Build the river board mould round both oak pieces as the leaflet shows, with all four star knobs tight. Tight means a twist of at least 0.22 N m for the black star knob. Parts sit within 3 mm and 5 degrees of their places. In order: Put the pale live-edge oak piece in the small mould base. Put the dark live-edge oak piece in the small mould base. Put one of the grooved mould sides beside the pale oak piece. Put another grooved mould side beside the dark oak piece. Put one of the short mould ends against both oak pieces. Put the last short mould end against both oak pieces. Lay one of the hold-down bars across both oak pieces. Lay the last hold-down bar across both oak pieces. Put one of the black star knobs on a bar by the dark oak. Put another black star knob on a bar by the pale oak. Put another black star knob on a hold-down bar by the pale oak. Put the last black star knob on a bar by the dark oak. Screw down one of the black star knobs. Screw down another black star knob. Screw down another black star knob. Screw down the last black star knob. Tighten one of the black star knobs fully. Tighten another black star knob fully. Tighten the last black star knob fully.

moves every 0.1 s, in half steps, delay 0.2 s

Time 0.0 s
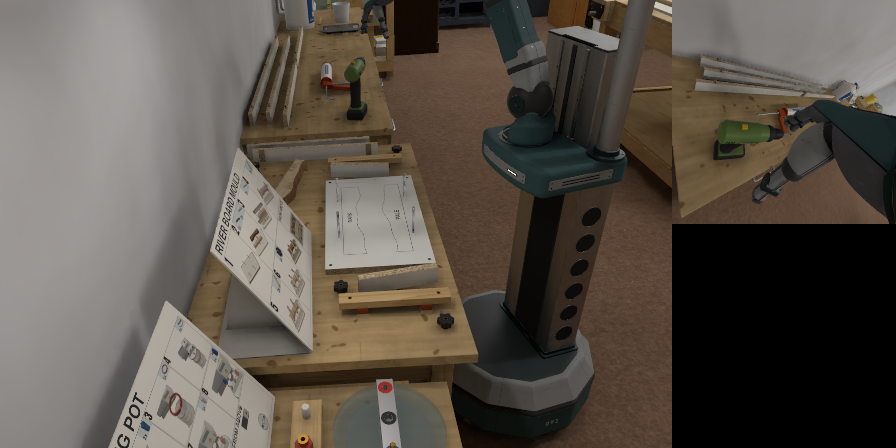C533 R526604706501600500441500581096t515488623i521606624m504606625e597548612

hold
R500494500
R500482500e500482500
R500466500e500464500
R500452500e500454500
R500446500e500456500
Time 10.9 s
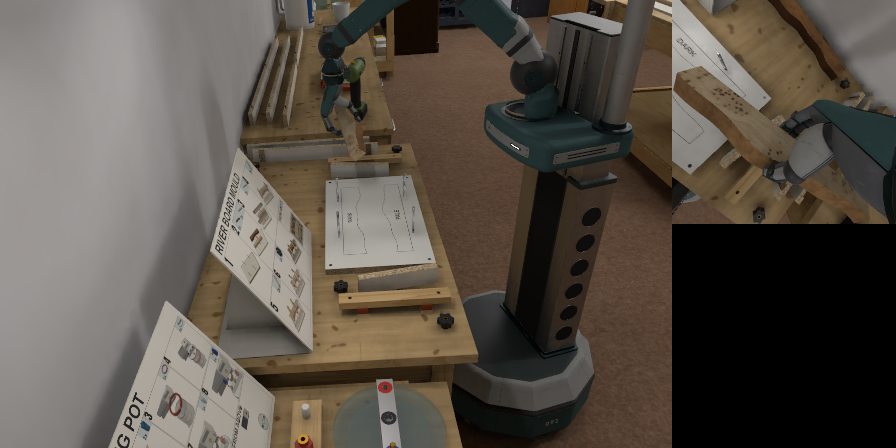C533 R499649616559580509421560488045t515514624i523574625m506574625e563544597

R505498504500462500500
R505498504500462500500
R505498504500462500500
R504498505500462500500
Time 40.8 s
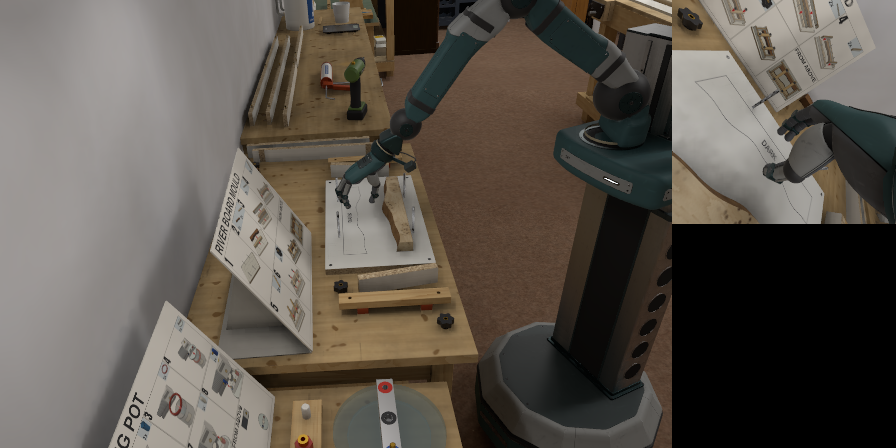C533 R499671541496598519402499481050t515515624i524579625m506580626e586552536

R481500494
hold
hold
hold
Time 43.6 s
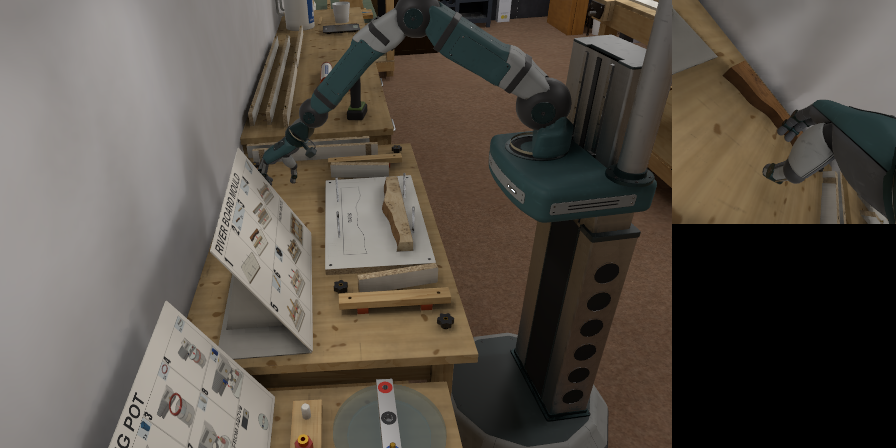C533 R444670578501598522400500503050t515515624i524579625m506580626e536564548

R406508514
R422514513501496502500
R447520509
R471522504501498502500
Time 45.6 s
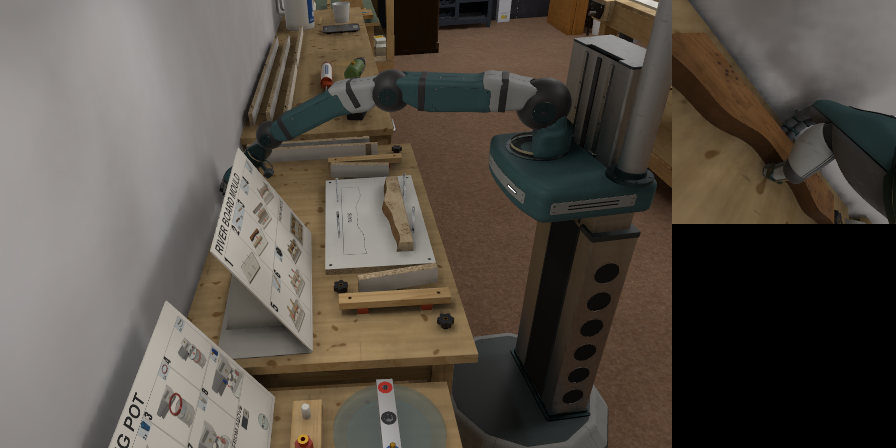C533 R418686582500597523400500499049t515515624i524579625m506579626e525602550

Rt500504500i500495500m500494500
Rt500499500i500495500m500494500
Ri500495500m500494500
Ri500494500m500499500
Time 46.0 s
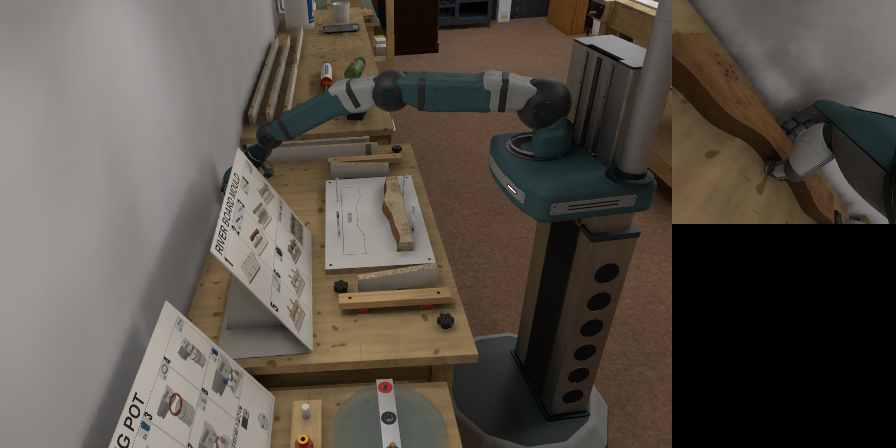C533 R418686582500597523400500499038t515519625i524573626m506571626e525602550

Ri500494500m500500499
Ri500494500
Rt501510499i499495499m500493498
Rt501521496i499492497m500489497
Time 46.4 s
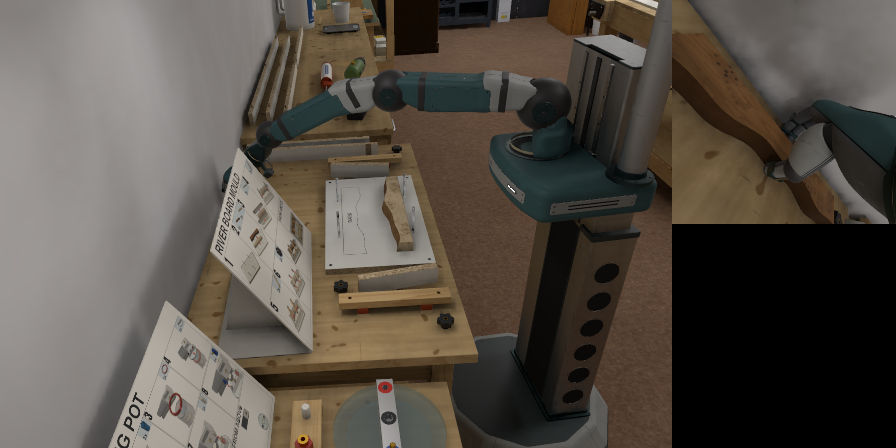C533 R418686582500597523400500499037t515517625i524568626m506570625e525602550

Rt502529493i498488496m500486496
Rt502527493
Rt502524494
Rt502525493i499487496m499486495
Rt502527493
hold
R500498500
R501482502
R504462502t501524494i498488497m499487496
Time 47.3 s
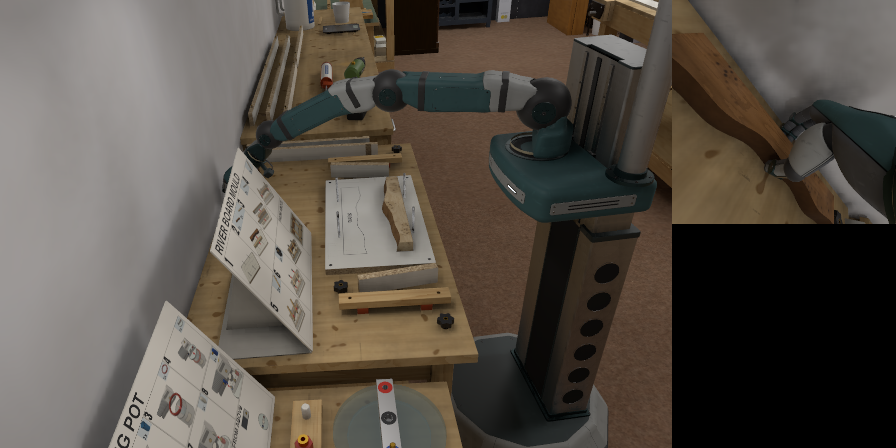C533 R418686582500597523400501499033t515520624i524568625m507568625e525601550

R515446507501502502500t501520495i499490497m499489496
R528440514500504500500t501523494i498489497m499488495
R550446528500506500500t502526493i498488497m499487495
R571458539500508500500t502528493m499486495
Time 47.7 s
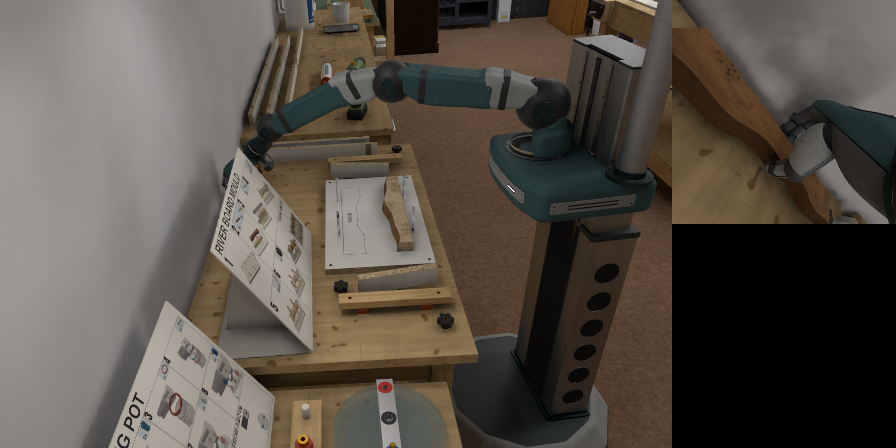C533 R420678584500597524400500500033t515519624i524567625m506567626e527589551

R587472548500512500500
R596484553499514498500
R600492555499514498500
R600494555500514497500
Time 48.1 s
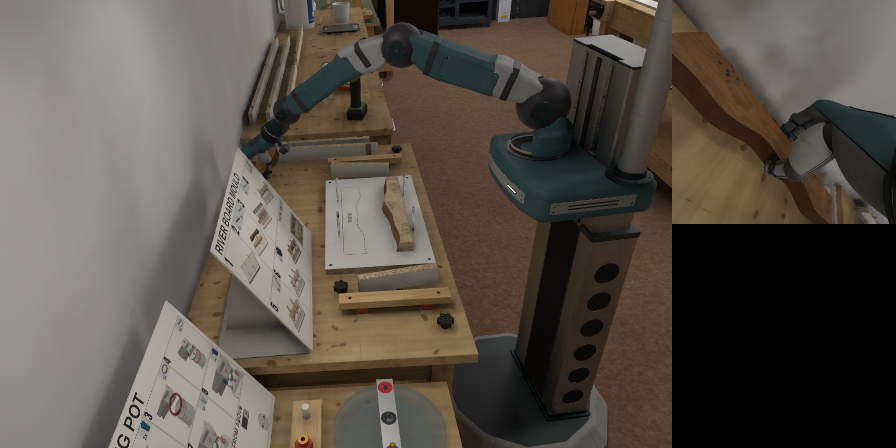C533 R436671592501597524400499507033t516520625i523568626m506567625e535570555

R600496555500514497500
R599496556499516498500
R600496558499516498500
R600494558499516498500
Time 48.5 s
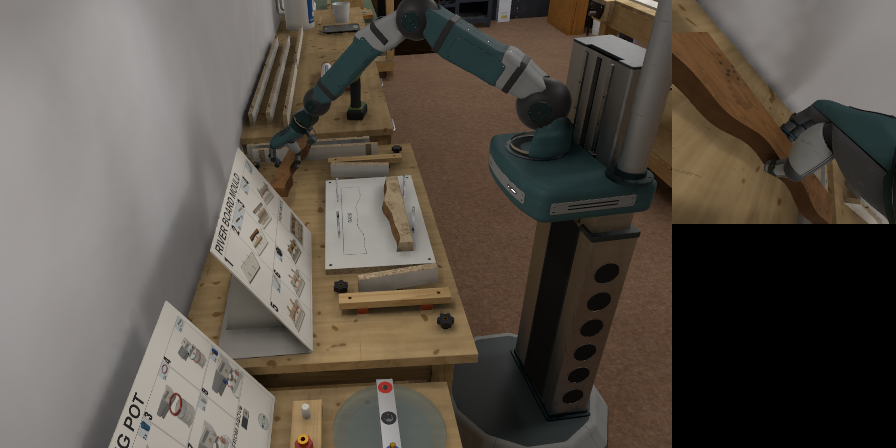C533 R457670603504597523402500518033t516520625i523568626m506567626e544559559

R602494554499518498500t501527492i499487496
R604496550500518500500
R606496543502516499500
R609496534500516497500
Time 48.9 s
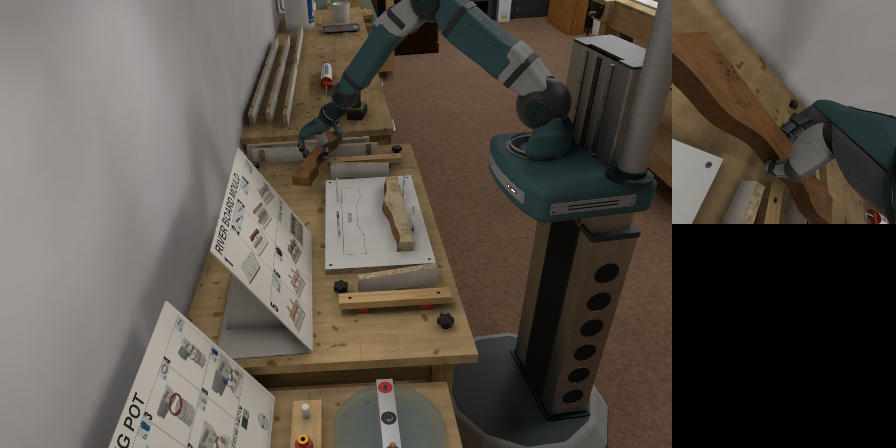C533 R478669614507597522405500530033t516520625i523567625m506567626e553551564

R609494524499516498500
R611494515499516498500
R615494507499516498500
R616494502500518500500
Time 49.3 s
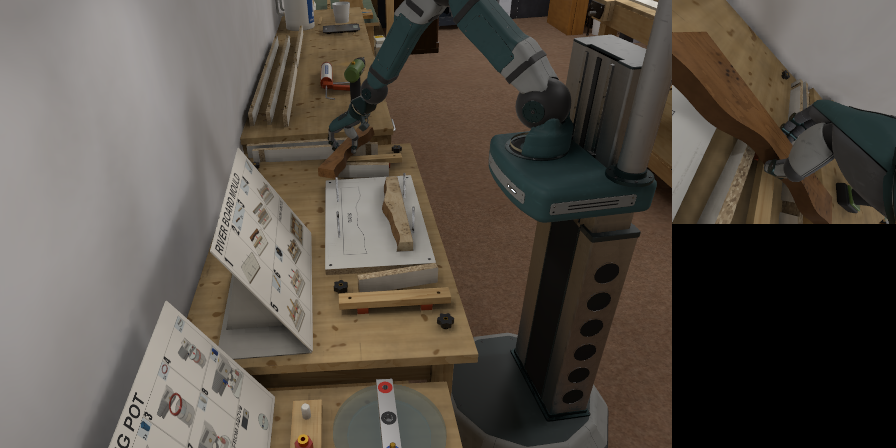C533 R501668620510597521409500542033t516520624i524567625m506567626e563544565

R614494500500518500500
R616496499499518498500
R616496499499520498500t500527492m500486494
R613496499499520498500
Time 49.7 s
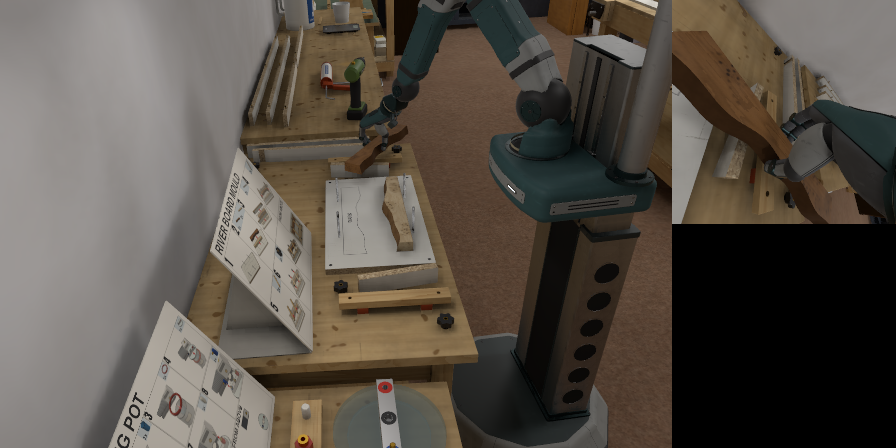C533 R525668619512597520415500553033t516520624i524567625m506567626e574538565

R609496499500520497500
R597496500500518497500
R576496501499516498500
R554496502499512498500
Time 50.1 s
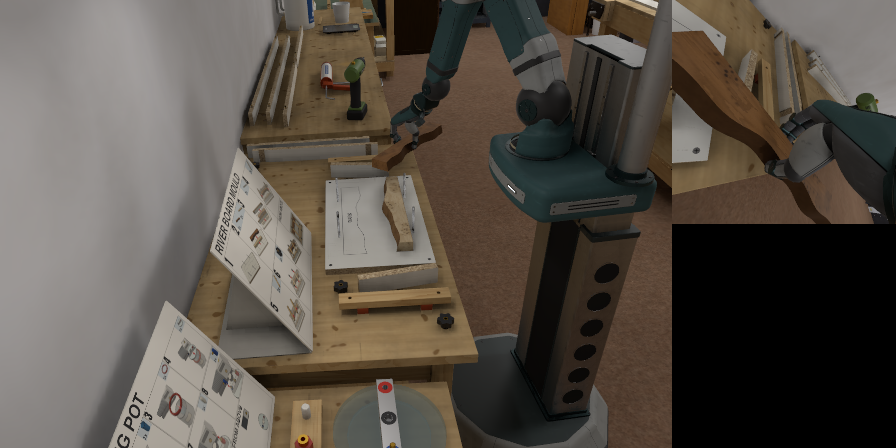C533 R547667618515597518424500565033t515519624i524567625m507567625e583533564

R531498502
hold
hold
hold
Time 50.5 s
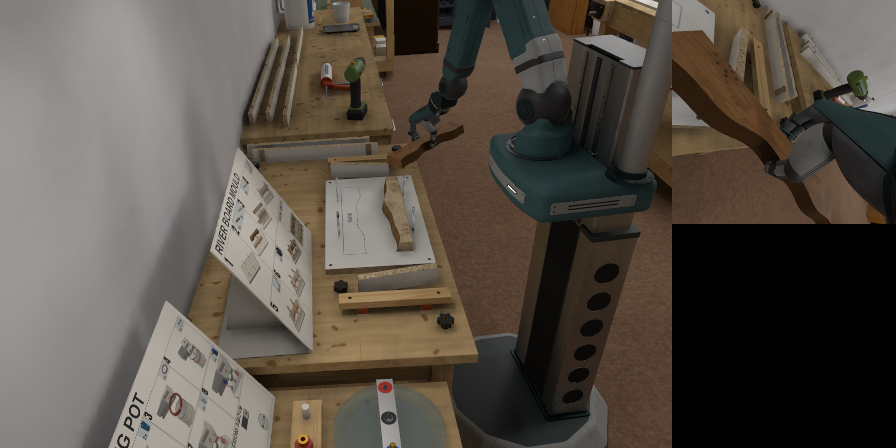C533 R557667618517597516429501570033t515519624i524567625m507567625e586532563

hold
hold
R509488506500502500500
R520476510502506499500
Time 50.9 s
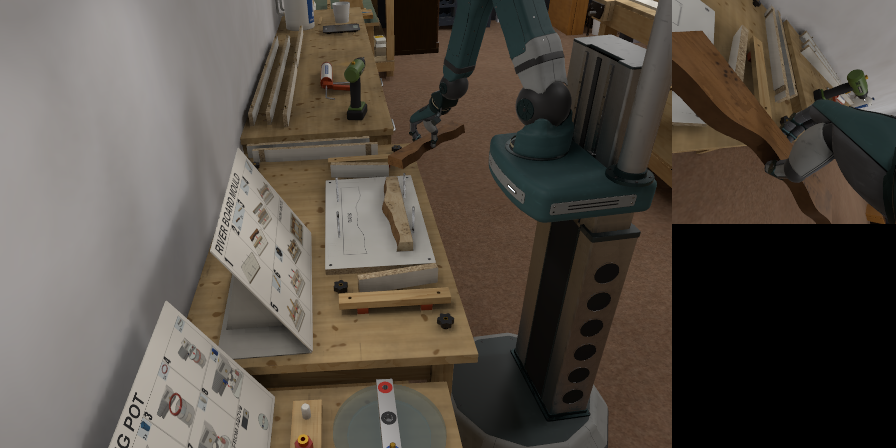C533 R557667618517597516429501570033t515519624i524567625m507567625e587532563

R532460513502508499500
R542452516500508497500
R543452518499508496500
R540456518499508496500t502527493i499489497
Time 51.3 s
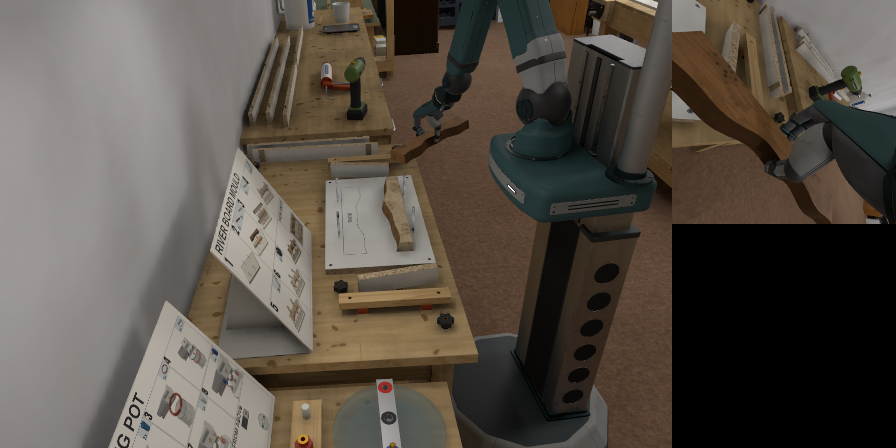C533 R562661621518597516432501573033t515519624i524567625m507567625e592529558

R533464515500506497500
R526474511500506497500
R515486507
hold
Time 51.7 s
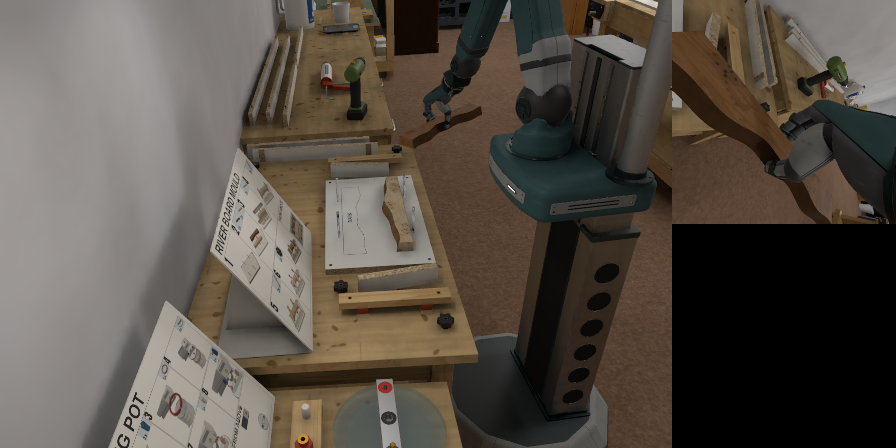C533 R569653624521597515435502576033t515519624i524567625m507567625e597526552

hold
hold
hold
B500500505
B500500513
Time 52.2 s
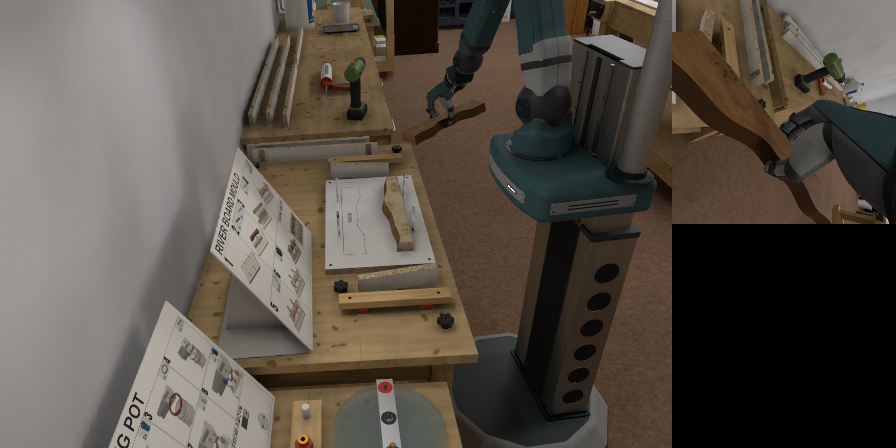C533 R571652624522597515436503577033t515519624i524567625m507567625e597525551

B500500523
R499498498 B500500533
B500500542
B500500550
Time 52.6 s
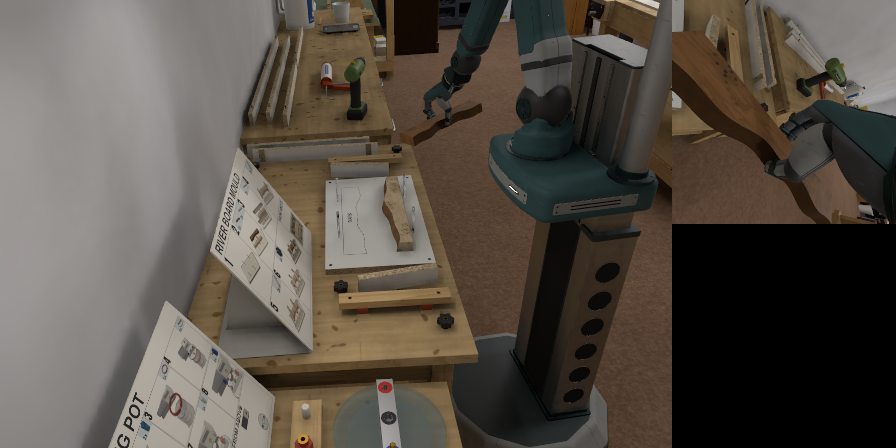C533 R566652622521597516433503574033t515519624i524567625m507567625e596525550

R499498498500500500500 B500500557
B500500564
B500500570
B500500575
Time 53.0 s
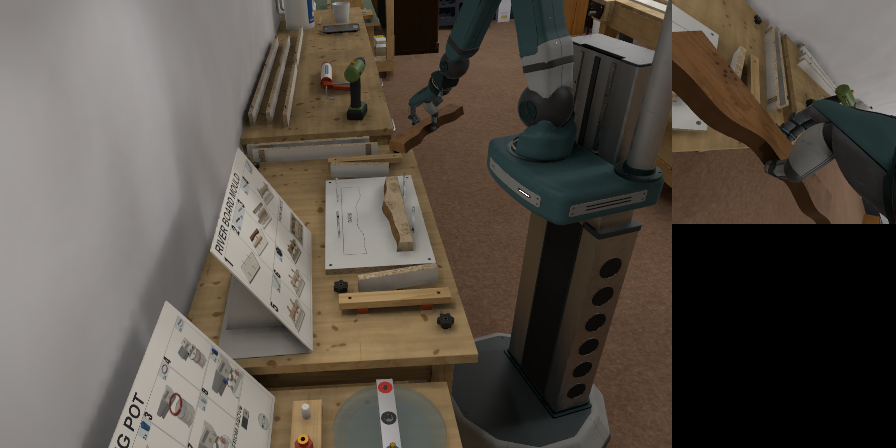C533 R552652612518597519422503562033t515519624i524567625m507567625e592525545

B500500579
B500500581
B500500583
B500500583
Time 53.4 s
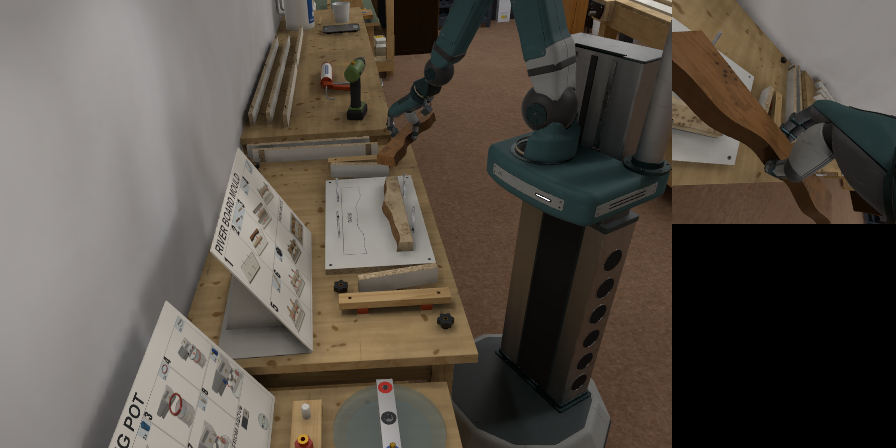C533 R535652594514597522410503543033t515519624i524567625m507567625e589525538

R499498498 B500500582
B500500580
Rt503528492m499485493 B500500577
R500498500 B500500573
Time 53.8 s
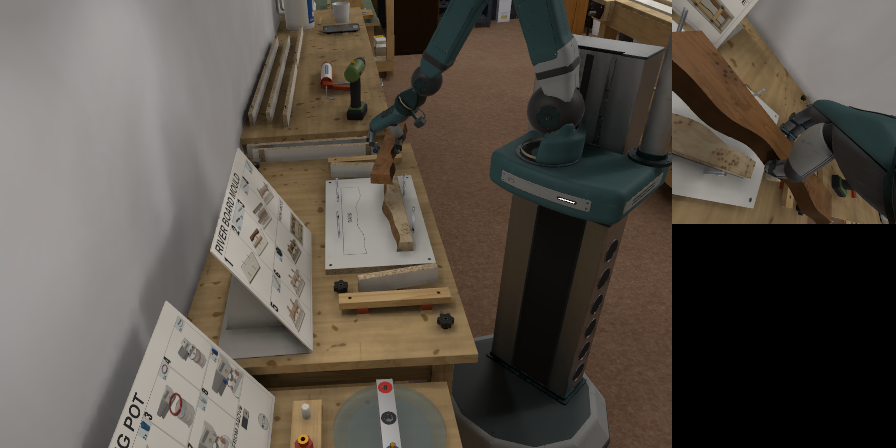C533 R521652571508597525402503520033t515519624i524567625m507567625e587525530

B500500567
B500500562
R500498500 B500500555
B500500547
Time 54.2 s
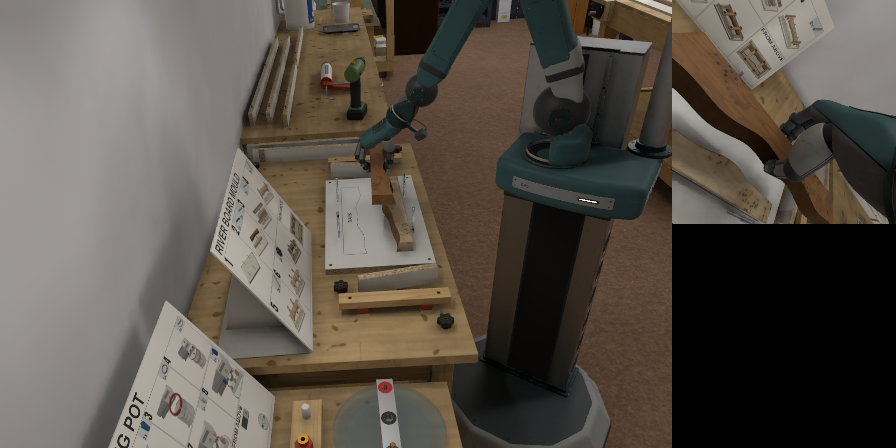C533 R514652549502597526400503499033t516519624i524567625m507566625e588525523

B500500538
R500498500 B500500529
R501498502 B500500520
B500500510
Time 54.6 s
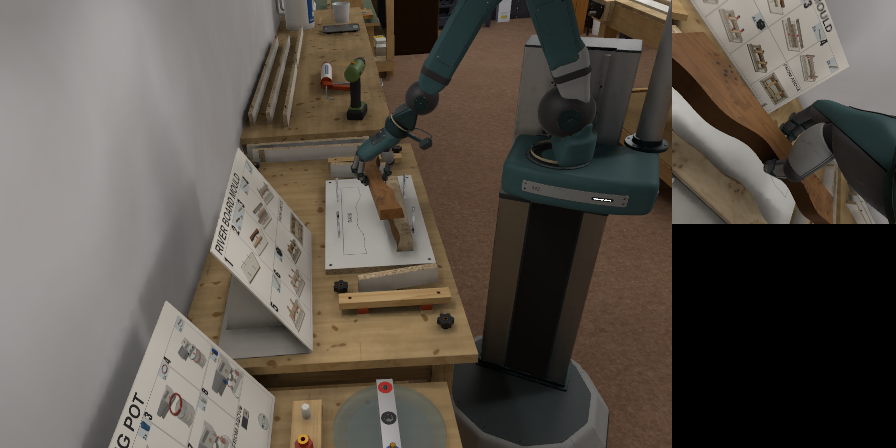C533 R512652534499597526401503486033t516519624i524567625m507566625e588525519

B504500509
B513500521
B522501537
R498500494 B527501547
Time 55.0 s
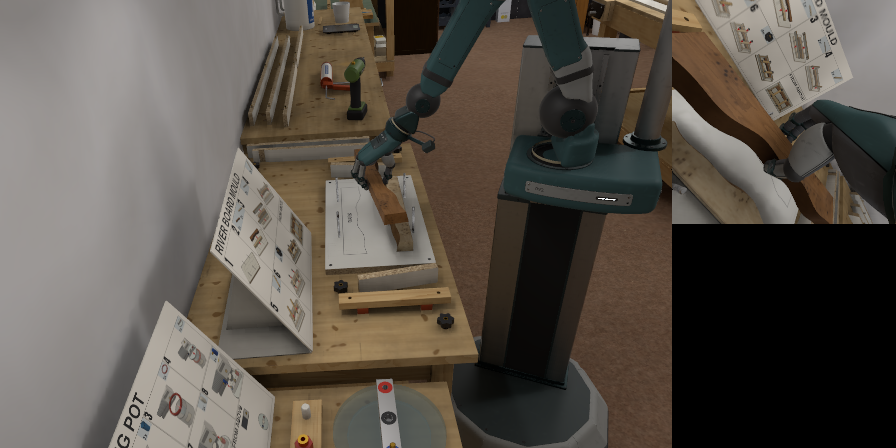C533 R512652530498597526402503482033t516519624i524567625m507566625e588525515

B526501544
B518500530
hold
R502496506t500528492m499486494
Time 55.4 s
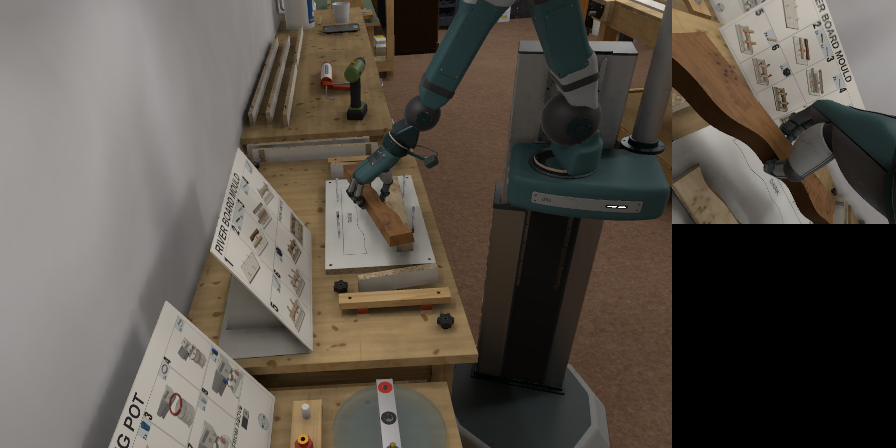C533 R508652505495597526405503470032t516519624i524567625m507566625e586525502

hold
hold
R499500496
hold
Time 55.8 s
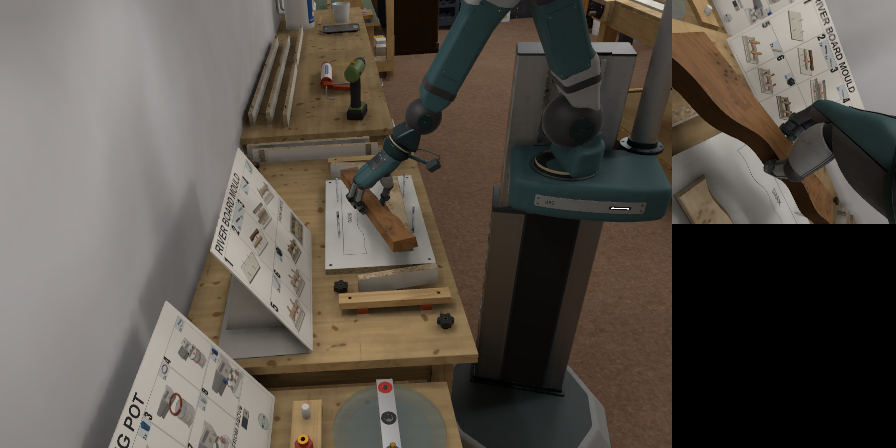C533 R508652504494597525405503469033t516519624i524567625m506566625e586525502

hold
hold
hold
R497508517500504500500
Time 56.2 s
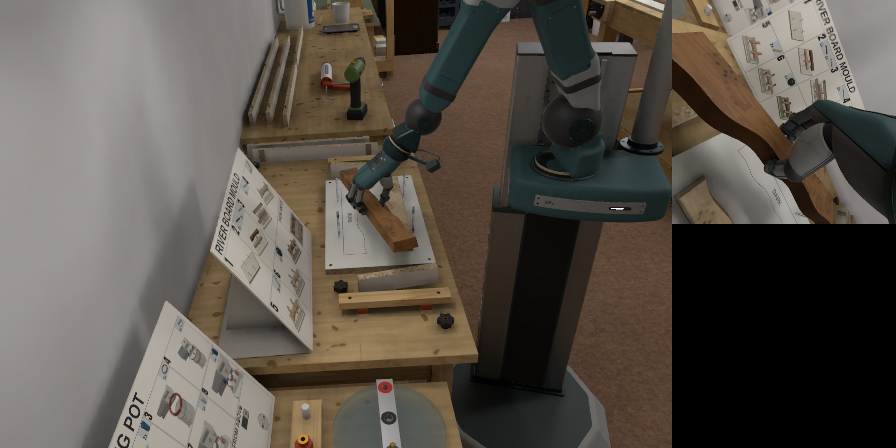C533 R508652504494597525405503469033t516519624i524567625m506567625e586525502

R493522538500510500500
R487536559500516500500
R483544577500520500500
R481548589500522500500
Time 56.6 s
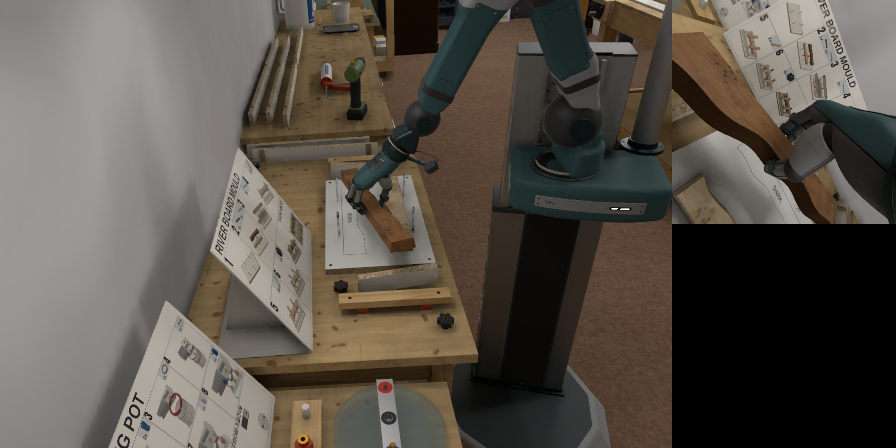C533 R507655509496597526404503474033t516519624i524567625m506567625e580528504

R476550592500522500500
R471548596501520502500
R467546594503518500500
R470544584500516500500
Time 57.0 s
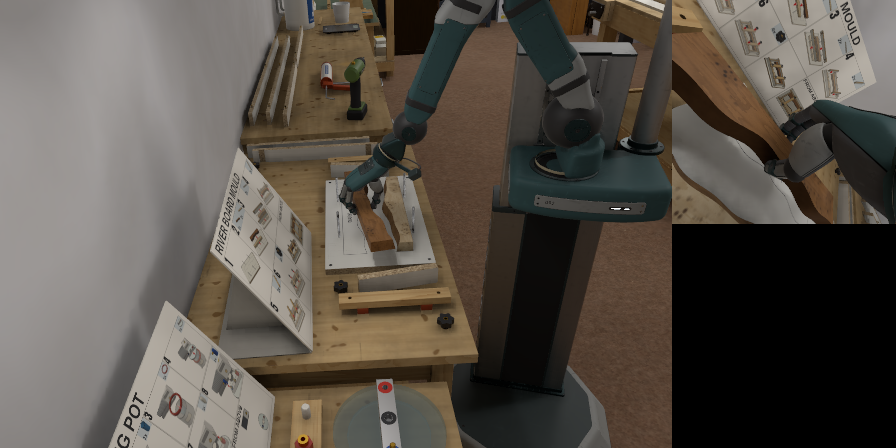C533 R502666527500597525401503489033t515519624i524567625m506567625e567535513

R475540571500514500500
R484534549501508502500
R491528529501504502500
R497516512
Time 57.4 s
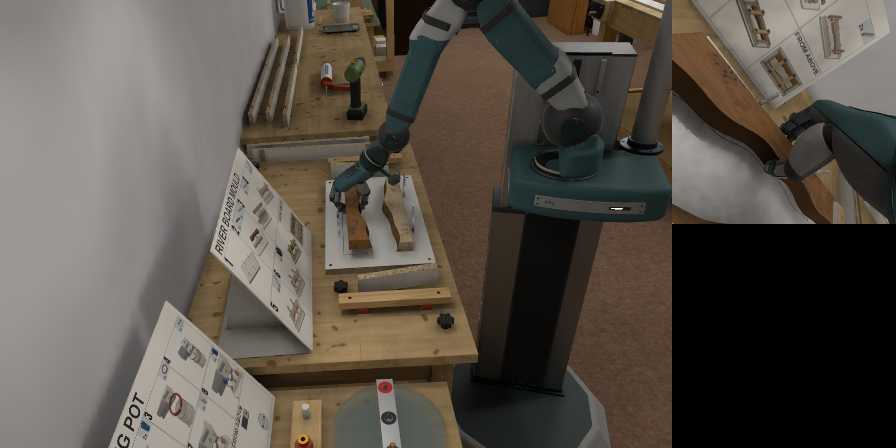C533 R496675543503597525400503500033t515519624i524567625m506567625e559544521

R499504506
hold
R501498502500500500500
hold
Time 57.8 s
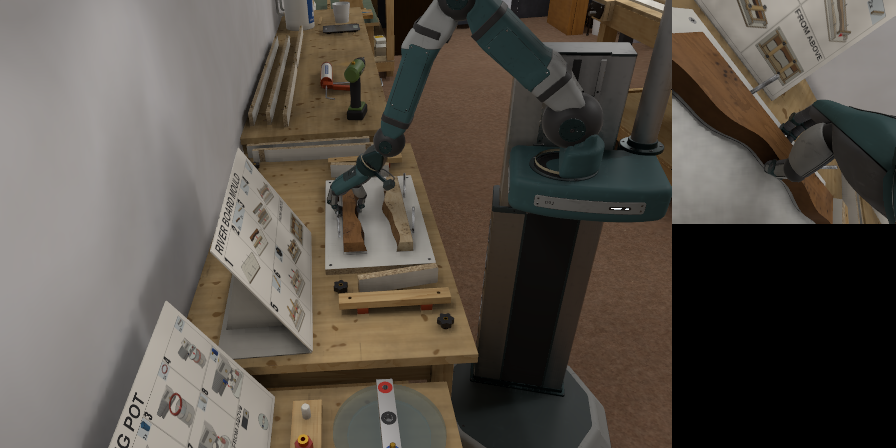C533 R495679545503597526400503501033t515519624i524567625m506567625e557546522

R499502498502498499500
R499506498500498497500
R499508498
R497508500
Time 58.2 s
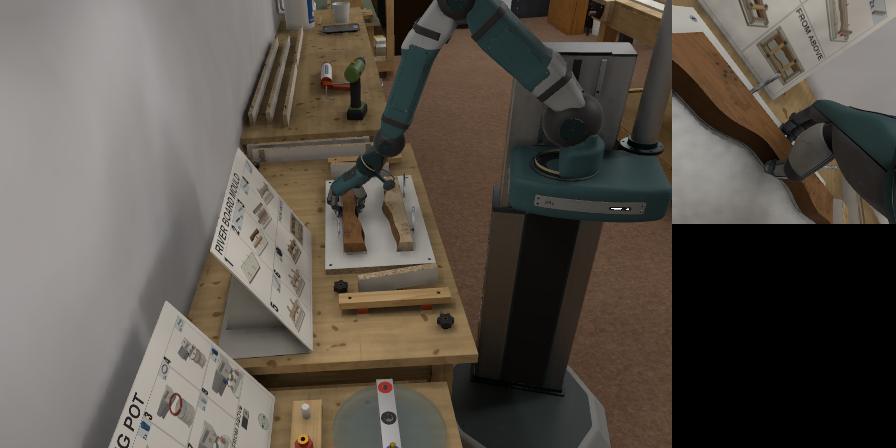C533 R495679545504596526400504500033t515519624i524567625m506567625e556546522

R497508500500498500500
R500508500
hold
Ri498490498
